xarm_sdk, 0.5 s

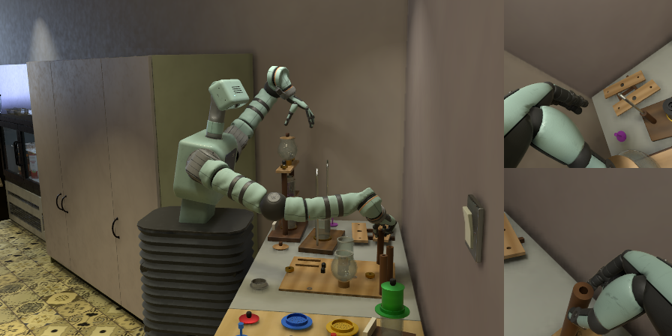R 686 -183 113, -19 46 -87, 93 38 0, 8, tips 13 24 104, 13 53 105, 6 37 55. L 378 117 452, -11 -2 -99, -96 -24 11, 81, tips 13 10 103, 18 -89 104, 3 -90 105. Base. Camera 602 -1947 697, -19 96 -20, 98 19 -3
right.set_servo_cartesian([686.2, -183.4, 113.0, 180.0, -30.0, 112.1])
right.set_gripper_position(85)
right.move_thumb(12.8, 24.2, 103.8)
right.move_index(13.1, 52.9, 105.2)
right.move_middle(5.8, 36.8, 55.0)
left.set_servo_cartesian([377.7, 117.1, 451.8, 173.5, 0.4, -76.2])
left.set_gripper_position(850)
left.move_thumb(12.8, 10.3, 103.3)
left.move_index(17.8, -89.0, 104.3)
left.move_middle(3.4, -89.5, 105.2)
base.move(0.0, 0.0, 0.0)

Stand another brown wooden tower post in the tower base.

right.set_servo_cartesian([685.7, -182.5, 158.0, 180.0, -30.0, 112.1])
right.set_gripper_position(0)
right.move_thumb(12.9, 30.7, 102.2)
right.move_index(14.1, 45.4, 103.2)
right.move_middle(5.8, 37.8, 53.0)
left.set_servo_cartesian([377.7, 117.0, 451.8, 173.5, 0.4, -76.2])
